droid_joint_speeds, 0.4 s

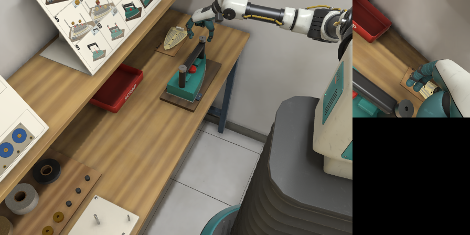R joints 1 53 93 48 -56 8, 453 -521 176, 0 0 -100, 100 -8 0, 57, tips 15 10 125, 24 82 126, 6 82 125, -10 40 66, -21 39 59. Torso joints 457. Base. Camera 242 524 1035, 17 -59 -79, -96 -29 1

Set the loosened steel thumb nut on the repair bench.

[-0.02, 0.01, 0.01, 0.01, 0.01, 0.01, 0.44, 0.000, 0.010, 0.000, 0.000, -0.007, 0.000, 0.000, -0.008, 0.000, 0.000, 0.000, 0.000, 0.000, 0.000, 0.000, 0.000, 0.000, 0.000, 0.000]
